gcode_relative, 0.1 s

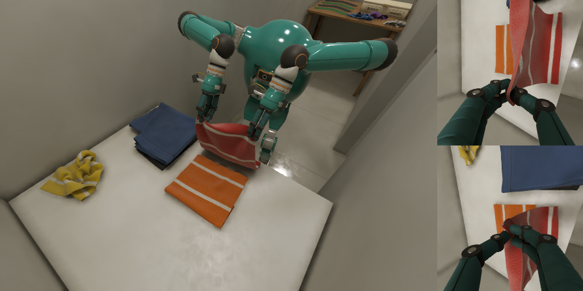R 673 -76 1022, 51 -4 -86, -86 5 -51, 0, tips 0 -8 146, 12 7 146, -12 8 146. L 678 116 1041, 50 -14 -86, -86 5 -51, 0, tips 0 4 146, 12 -5 148, -12 -3 146. Base. Camera 1116 213 1490, -58 -29 -76, -47 88 2

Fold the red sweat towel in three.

T1 G91 G1 X0.0 Y0.0 Z-0.4
